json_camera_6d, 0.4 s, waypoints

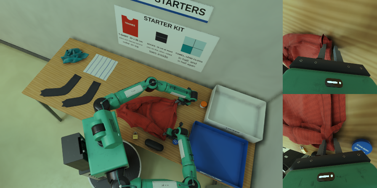R 205 337 1475, -42 28 86, 83 50 24, 26. L 331 80 1624, -41 30 86, 83 51 22, 26. Base. Camera 2303, 3 -48 -88
{"right": {"position": [0.205, 0.337, 1.475], "rotation": [0.367, -0.818, 0.442, 0.830, 0.502, 0.241], "gripper": 0.026}, "left": {"position": [0.331, 0.080, 1.624], "rotation": [0.373, -0.807, 0.459, 0.830, 0.511, 0.224], "gripper": 0.026}, "base": [0.000, 0.000, 0.000]}

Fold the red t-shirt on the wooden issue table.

{"right": {"position": [0.210, 0.334, 1.466], "rotation": [0.366, -0.822, 0.436, 0.842, 0.492, 0.220], "gripper": 0.026}, "left": {"position": [0.337, 0.078, 1.616], "rotation": [0.372, -0.808, 0.457, 0.839, 0.504, 0.207], "gripper": 0.026}, "base": [0.000, 0.000, 0.000]}
